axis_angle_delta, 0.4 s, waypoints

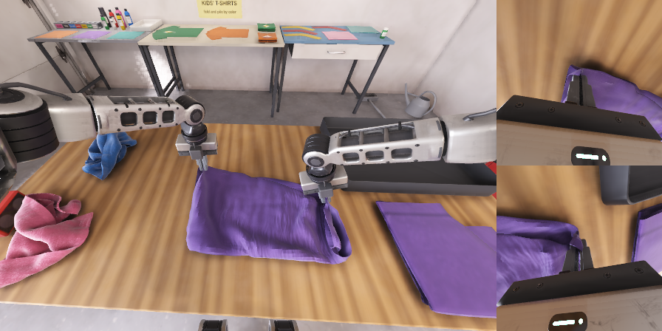R 420 -234 34, -1 -37 -93, -3 -93 37, 5. L 530 150 55, 0 1 -100, 6 -100 -1, 2. Base. Head 0 48. Camera 119 0 516, 67 0 -74, 0 -100 0

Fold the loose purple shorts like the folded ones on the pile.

right position: 0.0 0.0 0.0; rotation: -0.99 -0.05 -0.11 0.1; gripper: 0.4
left position: 0.0 0.4 -2.3; rotation: -0.20 -0.47 -0.86 0.8; gripper: 0.1
base: 0.0 0.0 0.0
